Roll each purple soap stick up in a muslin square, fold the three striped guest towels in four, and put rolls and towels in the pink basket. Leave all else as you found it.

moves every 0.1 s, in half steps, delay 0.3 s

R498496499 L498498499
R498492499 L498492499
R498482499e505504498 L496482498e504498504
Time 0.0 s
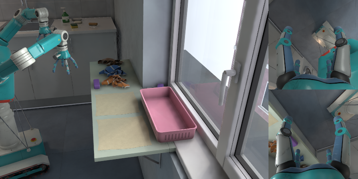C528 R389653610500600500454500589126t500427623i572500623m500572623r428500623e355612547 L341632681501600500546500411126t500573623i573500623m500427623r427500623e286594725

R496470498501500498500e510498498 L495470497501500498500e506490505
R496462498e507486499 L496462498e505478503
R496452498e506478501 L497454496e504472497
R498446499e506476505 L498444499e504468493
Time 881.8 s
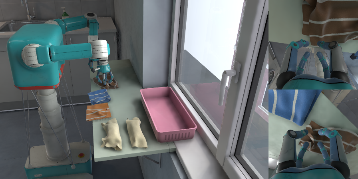C528 R450680617500600500500500600041t500473623i527500624m500527623r473500623e453601549 L430674656500600500590500457034t500524623i524500623m500477623r477500623e416601724

R500520500
R500512500
R500504500
hold
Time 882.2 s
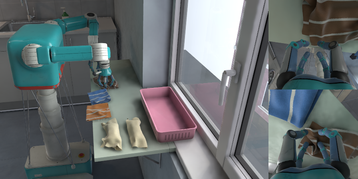C528 R451687617500600500500500600041t500473623i528500624m500527623r472500623e453606550 L430674656500600500590500457034t500524623i524500623m500477623r477500623e416601724

hold
Rt500504500i495500500m500496500r504500500
Rt500505500i494500500m500495500r505500500
Rt500505500m500495500r505500500
Rt500505500i494500500m500495500r505500500
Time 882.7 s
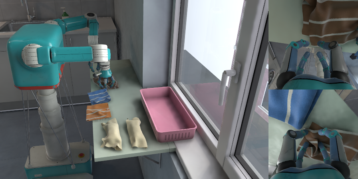C528 R452688617500600500500500600040t500473623i527500624m500527623r473500623e453607550 L430674656500600500590500457034t500524623i524500623m500477623r477500623e416601724

Rt500505500i494500500m500495500r505500500
Rt500505500i494500500m500495500r505500500
Rt500505500i494500500m500494500r505500500
Rt500505500i494500500m500494500r505500500
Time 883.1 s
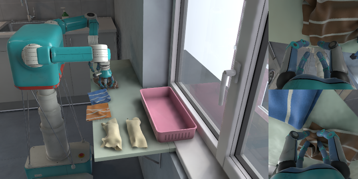C528 R452688617500600500500500600028t500480623i520500624m500521623r479500623e453607550 L430674656500600500590500457034t500524623i524500623m500477623r477500623e416601724

Rt500505500i494500500m500494500r506500500
Rt500505500i493500500m500494500r506500500
Rt500505499i493500499m500494499r506500499
Rt500506500i493500499m500494500r506500500
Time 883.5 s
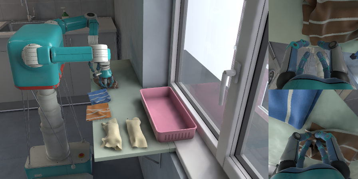C528 R452688617500600500500500600017t500485623i514500624m500515624r484500624e453607550 L430674656500600500590500457034t500524623i524500623m500477623r477500623e416601724

Rt500505500i493500499m500494500r506500500
Rt500505500i493500500m500494500r506500500
Rt500507499i491500501m500492499r508500499
Rt500508499i492500500m500490501r510500500
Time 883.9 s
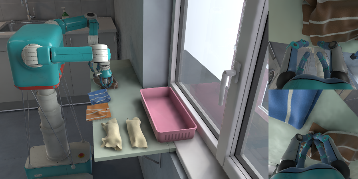C528 R452688617500600500500500600008t500490624i509500625m500511625r488500624e453607550 L430674656500600500590500457034t500524623i524500623m500477623r477500623e416601724

Rt500505498i492500497m500490499r510500499
Rt500516491i473500486m500476485r524500486
Rt500527481i458500470m500460469r539500468
Rt500532475i451500456m500454455r545500455
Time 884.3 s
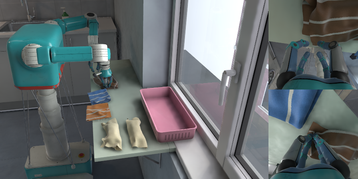C528 R452687617500600501500499600005t500491626i507500628m500509629r488500628e453606550 L430674656500600500590500457034t500524623i524500623m500477623r477500623e416601724

Rt500527478i454500458m500456458r544500457
Rr544500458
R499506497
hold
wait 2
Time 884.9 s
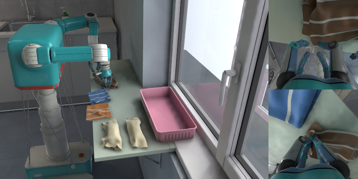C528 R452687617500600501500499600000t500496623i504500627m500507627r490500627e453606550 L430674656500600500590500457034t500524623i524500623m500477623r477500623e416601724

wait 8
R496500498
R495494497
R492484498
R489476499
R488472501e499474502
R489472499e499474502
R491476500e500488500
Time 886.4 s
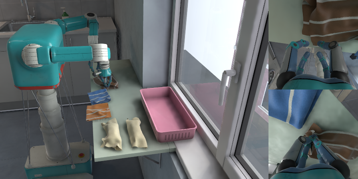C528 R451685617500600500500500600000t500496623i504500627m500507627r490500627e453605549 L430674656500600500590500457034t500524623i524500623m500477623r477500623e416601724

R494484499
R496490498
hold
hold
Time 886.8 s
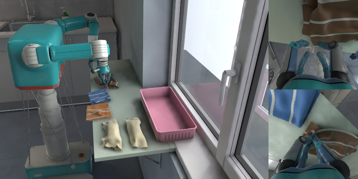C528 R449680617500600500500500600000t500496623i504500627m500507627r490500627e453601549 L430674656500600500590500457034t500524623i524500623m500477623r477500623e416602724

hold
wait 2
L497504496t500502500i502500500m500498500r498500500
L497510492500498500500
L500516487m500498500
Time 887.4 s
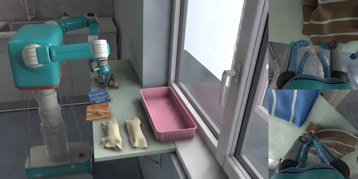C528 R449680617500600500500500600000t500496623i504500627m500507627r490500627e453601549 L430674656500600500590500457034t500524623i524500623m500477623r477500623e416602724

L501520485500498500500
L497522483500496500500
L496524485
L497524487500498500500
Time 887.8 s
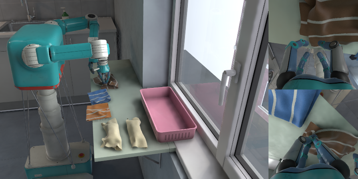C528 R449680617500600500500500600000t500496623i504500627m500507627r490500627e453601549 L430678654500600500591500459038t500526623i525500623m500475623r475500623e418605722

L500524491
L499524493
L499524497
L498520499
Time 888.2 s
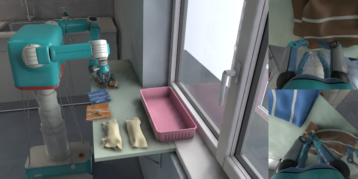C528 R449680617500600500500500600000t500496623i504500627m500507627r490500627e453601549 L430684651500600500592500460038t500526623i525500623m500475623r475500623e420609719

L497514501
hold
L497502501
hold
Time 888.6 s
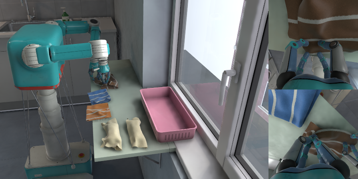C528 R449680617500600500500500600000t500496623i504500627m500507627r490500627e453601549 L430689651500600500592500460038t500525623i525500623m500475623r475500623e420612718

Li501500500
Lt500497500i497500500m500504500r503500500
R499498502 Lt500496500i496500500r504500500
R498498504 Lt500496500m500505500
R496498503 Lt500496500i496500500m500505500r504500500
R496498503 Lt500496500i496500500m500505500r504500500
R496498504 Lm500505500r504500500
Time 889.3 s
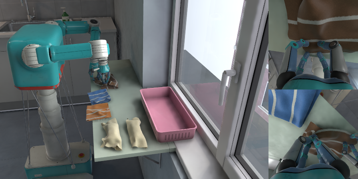C528 R449680617500600500500500600000t500496623i504500627m500507627r490500627e453601549 L430689651500600500592500460032t500523623i523500623m500477623r477500623e420613718

R496498504 Lt500496500i496500500m500505500r504500500
R496498504 Lt500497501i496500501m500505500r504500500
R496500504 Lt500497501m500505500r504500500
R496500504 Lt500496501i496500501m500505500r505500500
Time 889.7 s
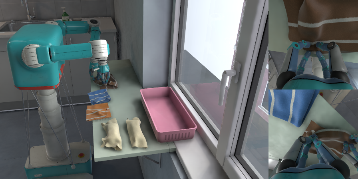C528 R448680618500600500500500600000t500496623i504500627m500507627r490500627e453601550 L430689651500600500592500460023t500518622i519500622m500482623r481500623e420613718

Lt500495500i495500500m500505500r505500500
R496498503 Lt500495500i494500500m500506500r505500500
Lt500494500i494500500m500506500r506500500
R499498502 Lt500494500i494500500m500507499r506500500
